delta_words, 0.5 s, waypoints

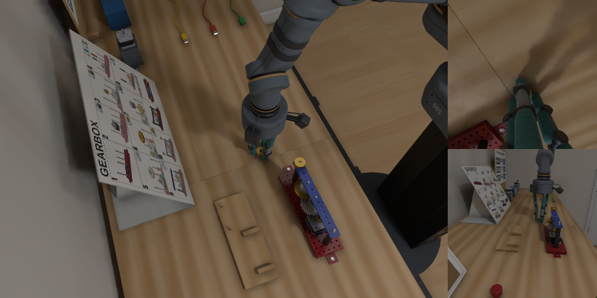R 57 850 471, 0 100 0, -55 0 84, 24. Base. Camera 868, -4 87 49, 100 5 0

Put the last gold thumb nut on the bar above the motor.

R right 19 up 90 near 36 ccw 34 close 24 B500500500
